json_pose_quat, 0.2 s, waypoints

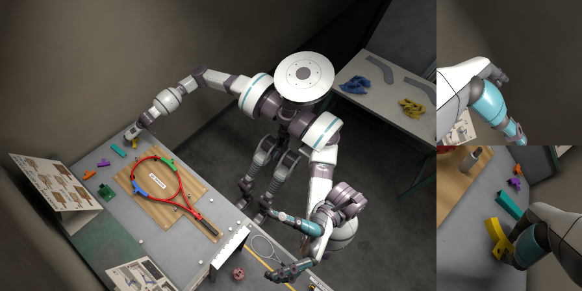R 500 -804 14, -9 -41 -91, 98 -19 -1, 5, tips 21 40 152, 24 75 154, 9 54 89. L 714 324 905, 69 -71 16, -71 -63 31, 119, tips 21 14 152, 30 -130 154, 6 -130 154. Base. Camera 961 321 1596, -44 -35 -83, -68 73 5
{"right": {"position": [0.500, -0.804, 0.014], "rotation": [0.133, 0.752, 0.624, -0.168], "gripper": 0.005, "thumb": [0.021, 0.040, 0.152], "index": [0.024, 0.075, 0.154], "middle": [0.009, 0.054, 0.089]}, "left": {"position": [0.714, 0.324, 0.905], "rotation": [0.401, 0.631, -0.155, 0.646], "gripper": 0.119, "thumb": [0.021, 0.014, 0.152], "index": [0.030, -0.130, 0.154], "middle": [0.006, -0.130, 0.154]}, "base": [0.000, 0.000, 0.000]}

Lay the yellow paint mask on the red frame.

{"right": {"position": [0.512, -0.784, 0.067], "rotation": [0.150, 0.690, 0.691, -0.154], "gripper": 0.000, "thumb": [0.022, 0.045, 0.151], "index": [0.025, 0.070, 0.153], "middle": [0.009, 0.055, 0.083]}, "left": {"rotation": [0.401, 0.632, -0.154, 0.645]}, "base": [-0.001, 0.000, 0.000]}
